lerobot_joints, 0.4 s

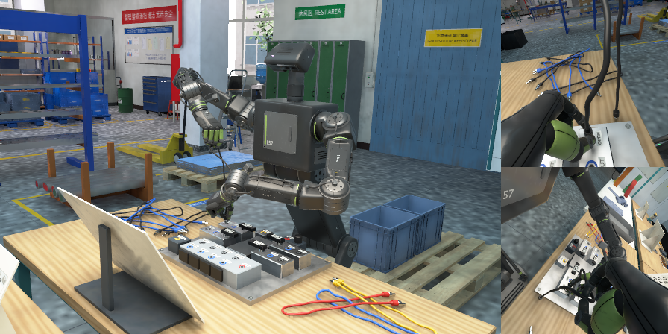R joints -41 123 56 127 137 -52 -38, 313 -127 301, -1 0 -100, 0 100 0, 0, tips 18 36 106, 19 53 108, 6 45 63, -10 43 56, -22 41 51. L joints 54 32 -69 100 96 -63 -12, 354 -10 86, -46 -15 -88, -26 96 -3, 1, tips 17 -36 124, 16 -59 125, 7 -45 63, -10 -43 56, -22 -42 51. Torso joints 453. Base. Camera 1358 1113 612, -69 -69 -23, -71 70 3
{"right_j1.pos": -40.6, "right_j2.pos": 122.9, "right_j3.pos": 55.6, "right_j4.pos": 127.4, "right_j5.pos": 137.4, "right_j6.pos": -51.9, "right_j7.pos": -37.8, "right_grip.pos": 0, "right_thumb_x.pos": 17.8, "right_thumb_y.pos": 36.1, "right_thumb_z.pos": 106.1, "right_index_x.pos": 19.0, "right_index_y.pos": 52.5, "right_index_z.pos": 108.4, "right_middle_x.pos": 6.5, "right_middle_y.pos": 44.7, "right_middle_z.pos": 62.7, "right_ring_x.pos": -10.0, "right_ring_y.pos": 43.3, "right_ring_z.pos": 55.9, "right_little_x.pos": -21.7, "right_little_y.pos": 41.5, "right_little_z.pos": 51.1, "left_j1.pos": 54.2, "left_j2.pos": 32.2, "left_j3.pos": -69.5, "left_j4.pos": 100.0, "left_j5.pos": 96.5, "left_j6.pos": -62.6, "left_j7.pos": -12.0, "left_grip.pos": 1, "left_thumb_x.pos": 16.5, "left_thumb_y.pos": -35.9, "left_thumb_z.pos": 123.7, "left_index_x.pos": 16.0, "left_index_y.pos": -59.1, "left_index_z.pos": 124.8, "left_middle_x.pos": 6.6, "left_middle_y.pos": -45.0, "left_middle_z.pos": 62.8, "left_ring_x.pos": -10.0, "left_ring_y.pos": -43.2, "left_ring_z.pos": 55.5, "left_little_x.pos": -21.9, "left_little_y.pos": -41.8, "left_little_z.pos": 50.6, "t1.pos": 453.3, "forward.pos": 0.0, "left.pos": 0.0, "turn_left.pos": 0.0}

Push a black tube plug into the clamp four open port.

{"right_j1.pos": -40.7, "right_j2.pos": 123.0, "right_j3.pos": 55.6, "right_j4.pos": 127.3, "right_j5.pos": 137.5, "right_j6.pos": -52.0, "right_j7.pos": -37.9, "right_grip.pos": 0, "right_thumb_x.pos": 18.1, "right_thumb_y.pos": 42.6, "right_thumb_z.pos": 102.9, "right_index_x.pos": 20.5, "right_index_y.pos": 45.7, "right_index_z.pos": 104.0, "right_middle_x.pos": 6.5, "right_middle_y.pos": 44.4, "right_middle_z.pos": 63.3, "right_ring_x.pos": -10.0, "right_ring_y.pos": 42.9, "right_ring_z.pos": 55.7, "right_little_x.pos": -21.4, "right_little_y.pos": 41.4, "right_little_z.pos": 51.2, "left_j1.pos": 53.6, "left_j2.pos": 31.9, "left_j3.pos": -69.8, "left_j4.pos": 99.4, "left_j5.pos": 96.1, "left_j6.pos": -62.3, "left_j7.pos": -12.6, "left_grip.pos": 0, "left_thumb_x.pos": 20.5, "left_thumb_y.pos": -75.5, "left_thumb_z.pos": 100.7, "left_index_x.pos": 24.5, "left_index_y.pos": -19.5, "left_index_z.pos": 100.2, "left_middle_x.pos": 6.5, "left_middle_y.pos": -45.0, "left_middle_z.pos": 62.7, "left_ring_x.pos": -10.3, "left_ring_y.pos": -42.6, "left_ring_z.pos": 55.8, "left_little_x.pos": -21.4, "left_little_y.pos": -41.4, "left_little_z.pos": 50.9, "t1.pos": 453.2, "forward.pos": 0.1, "left.pos": -0.1, "turn_left.pos": 0.0}
